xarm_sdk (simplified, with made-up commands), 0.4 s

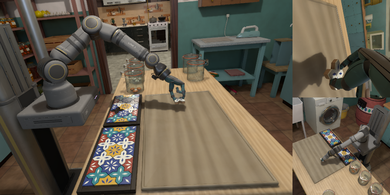R 609 6 845, 6 -49 -87, 99 10 1, 16, tips 13 20 105, 12 58 105, 5 38 53. Base. Camera 491 -727 1223, -4 90 -44, 100 1 -8
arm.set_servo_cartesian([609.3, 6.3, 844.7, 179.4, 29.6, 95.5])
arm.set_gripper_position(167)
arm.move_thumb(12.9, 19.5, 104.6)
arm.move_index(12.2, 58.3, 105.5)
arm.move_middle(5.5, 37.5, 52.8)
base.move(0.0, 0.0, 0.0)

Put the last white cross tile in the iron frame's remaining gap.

arm.set_servo_cartesian([500.0, 4.9, 844.4, 179.8, 30.2, 76.4])
arm.set_gripper_position(9)
arm.move_thumb(13.7, 30.3, 102.4)
arm.move_index(13.7, 47.7, 103.2)
arm.move_middle(5.5, 37.5, 52.7)
base.move(0.0, 0.1, 0.0)
